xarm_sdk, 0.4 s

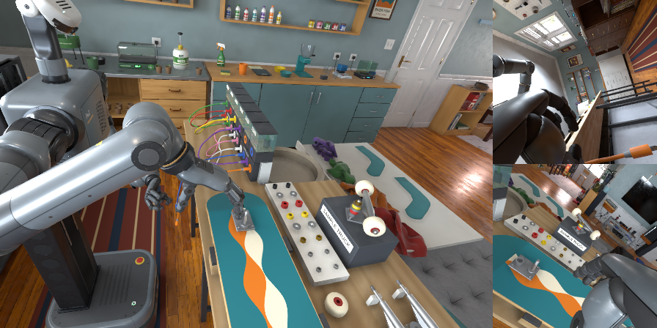R 445 -420 1175, 0 0 -100, 100 0 0, 96, tips 17 -13 122, 29 106 123, 6 107 125, -18 107 121. L 323 -31 808, 74 -64 -19, 56 75 -36, 7, tips 17 -30 107, 25 -63 109, 6 -44 75, -13 -40 67. Base. Camera 394 -825 1570, 24 79 -56, 97 -21 12
right.set_servo_cartesian([444.8, -420.1, 1174.6, -179.9, 0.2, 90.0])
right.set_gripper_position(850)
right.move_thumb(16.9, -12.7, 121.9)
right.move_index(29.1, 106.0, 123.5)
right.move_middle(5.6, 107.0, 124.6)
right.move_ring(-18.0, 106.8, 121.1)
left.set_servo_cartesian([323.2, -30.8, 807.8, -117.8, 66.1, -156.7])
left.set_gripper_position(66)
left.move_thumb(17.0, -29.7, 107.4)
left.move_index(25.5, -63.5, 108.8)
left.move_middle(5.6, -43.7, 75.0)
left.move_ring(-13.1, -40.4, 67.2)
base.move(0.0, 0.0, 0.0)

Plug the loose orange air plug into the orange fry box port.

right.set_servo_cartesian([445.3, -420.1, 1174.3, -179.9, 0.3, 90.0])
right.move_thumb(16.8, -12.7, 121.9)
left.set_servo_cartesian([320.5, -28.8, 786.2, -117.2, 61.6, -151.1])
left.move_thumb(16.9, -29.7, 107.4)
left.move_index(25.7, -64.1, 108.6)
left.move_middle(5.6, -43.9, 74.6)
left.move_ring(-13.1, -40.4, 67.4)
